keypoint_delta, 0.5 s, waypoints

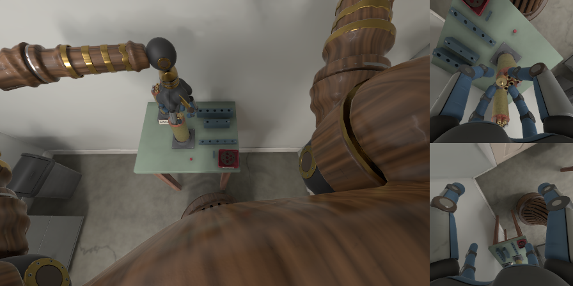R 667 395 283, 0 100 0, -93 0 -37, 195, tips 0 -110 179, 109 0 179, 0 109 179, -109 0 179. L -148 583 412, 0 100 0, -12 0 -99, 46, tips 0 33 178, 33 -2 179, -2 -33 179, -34 2 178. Base. Camera 822, 0 91 43, 100 0 0

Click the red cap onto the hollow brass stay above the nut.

R500500500 L500491500501501505500501495t500496501i497502500m501503500r505499501 B500500500
